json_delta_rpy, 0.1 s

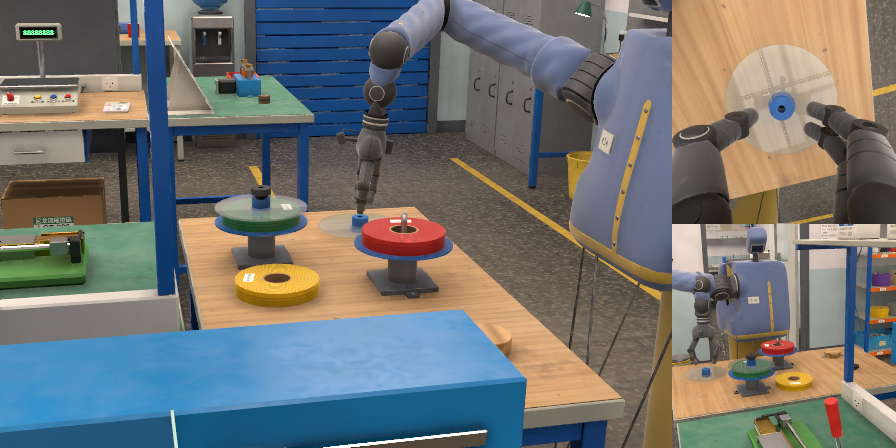R 571 -423 77, 12 -5 -99, -36 -93 0, 62, tips 0 -46 177, 15 39 178, -15 39 178. Camera 1161 1610 676, -24 -92 -30, -97 25 1

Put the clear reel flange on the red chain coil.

{"arm": {"position": {"x": 1.6, "y": 1.5, "z": -3.9}, "grip": 0.38, "thumb": {"thumb_x": 0.0, "thumb_y": -1.7, "thumb_z": -0.3}}}
